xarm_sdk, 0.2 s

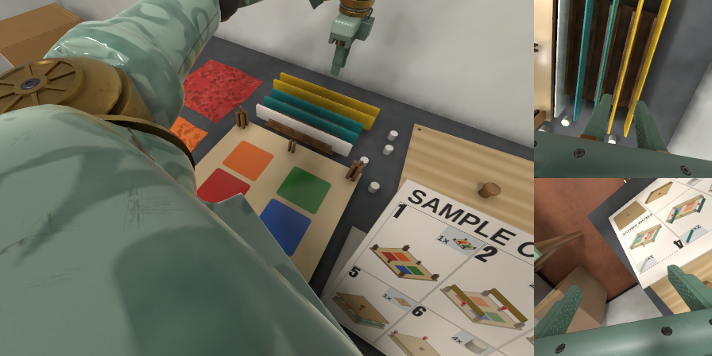R 462 -334 336, 0 0 -100, 0 100 0, 110. L 593 404 166, 0 0 -100, 92 40 0, 30. Base. Head 55 58. Camera 127 57 506, 30 44 -85, 82 -57 0
right.set_servo_cartesian([461.5, -333.7, 336.2, 179.9, 0.0, -179.9])
right.set_gripper_position(850)
left.set_servo_cartesian([592.6, 404.1, 165.5, 180.0, 0.1, 113.3])
left.set_gripper_position(232)
base.move(0.0, 0.0, 0.0)
head.move(55.0, 57.9)

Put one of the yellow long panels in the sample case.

right.set_servo_cartesian([461.5, -333.8, 336.1, 179.9, 0.0, -180.0])
left.set_servo_cartesian([592.8, 402.3, 129.3, 180.2, -0.2, 112.9])
